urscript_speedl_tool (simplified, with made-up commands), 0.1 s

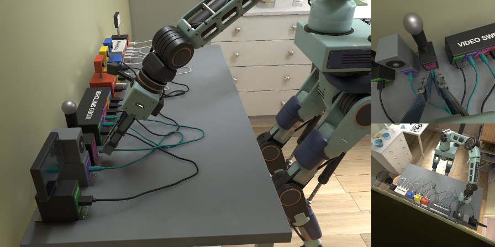R -189 463 682, -57 82 -2, -3 0 100, 10. Base. Camera 1313, -1 51 86, 100 2 0

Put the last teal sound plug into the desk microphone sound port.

speedl(in_tool([0.033, 0.001, 0.014, 0.00, 0.00, 0.00]), a=5)
rq_move(254)
set_base([0.000, 0.000, 0.00])
